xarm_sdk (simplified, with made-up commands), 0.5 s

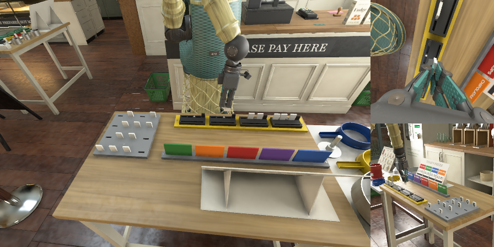R 619 -5 927, 8 -8 -99, 99 -12 9, 5. Base. Camera 1239 -171 1408, -72 -2 -69, 2 100 -6
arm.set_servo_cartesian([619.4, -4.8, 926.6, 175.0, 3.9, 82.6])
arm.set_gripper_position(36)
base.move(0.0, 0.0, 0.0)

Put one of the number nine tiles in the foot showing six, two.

arm.set_servo_cartesian([610.0, 81.0, 888.0, 173.9, 3.9, 82.9])
arm.set_gripper_position(0)
